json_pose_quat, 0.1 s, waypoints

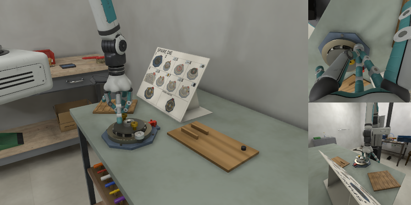R 497 24 69, 1 0 -100, 85 -52 1, 0, tips 0 -7 148, 113 -37 129, 5 5 150, -7 7 148, -113 -37 129. Base. Camera -108 -552 433, 76 53 -37, 56 -83 -3
{"arm": {"position": [0.497, 0.024, 0.069], "rotation": [0.003, 0.872, 0.489, 0.002], "gripper": 0.000, "thumb": [0.000, -0.007, 0.148], "index": [0.113, -0.037, 0.129], "middle": [0.005, 0.005, 0.150], "ring": [-0.007, 0.007, 0.148], "little": [-0.113, -0.037, 0.129]}, "base": [0.000, 0.000, 0.000]}

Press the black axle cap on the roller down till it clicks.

{"arm": {"position": [0.495, 0.023, 0.053], "rotation": [0.002, 0.873, 0.488, 0.004], "thumb": [0.000, -0.001, 0.143], "index": [0.108, -0.036, 0.133], "middle": [-0.001, 0.000, 0.144], "ring": [-0.002, 0.003, 0.144], "little": [-0.111, -0.037, 0.131]}}
